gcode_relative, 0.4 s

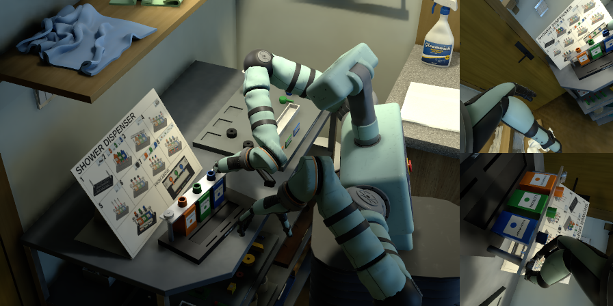R 472 -66 120, 33 -75 -58, 92 40 1, 10, tips 11 24 104, 14 54 104, 6 38 53. L 302 384 315, 0 0 -100, -100 0 0, 81, tips 13 10 103, 18 -89 104, 3 -90 105. Base. Camera 204 1410 1329, 13 -78 -61, -99 -15 -2

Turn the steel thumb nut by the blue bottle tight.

T1 G91 G1 X0.3 Y0.5 Z0.0 A0.0 B-0.1 C-1.6 S0.0
T1 M100 (thumb) 1.1 -0.1 -0.9
T1 M100 (index) 0.0 0.7 1.2
